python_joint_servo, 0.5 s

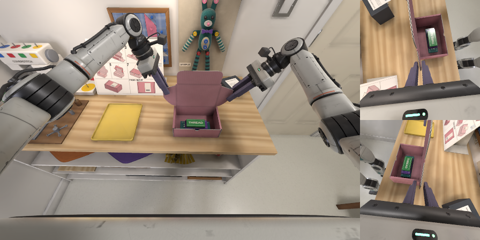R joints 63 29 -34 48 82 -97 -80, 603 -227 143, 1 62 -79, 100 -3 -1, 24. L joints 78 13 -61 49 82 -91 -59, 611 60 171, -2 -37 -93, -100 2 1, 12. Torso joints 390. Base. Head 0 52. Camera 145 0 552, 61 0 -79, 0 -100 0
right.servo_j([1.099, 0.510, -0.590, 0.838, 1.434, -1.694, -1.394])
right.gripper.move(0.024)
left.servo_j([1.363, 0.219, -1.060, 0.854, 1.440, -1.585, -1.023])
left.gripper.move(0.012)
torso.move(0.390)
base.move(0.000, 0.000, 0.000)
head.move(0.000, 0.909)

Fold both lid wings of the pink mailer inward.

right.servo_j([1.062, 0.535, -0.574, 0.913, 1.437, -1.674, -1.335])
right.gripper.move(0.000)
left.servo_j([1.351, 0.239, -1.058, 0.904, 1.432, -1.575, -0.969])
left.gripper.move(0.000)
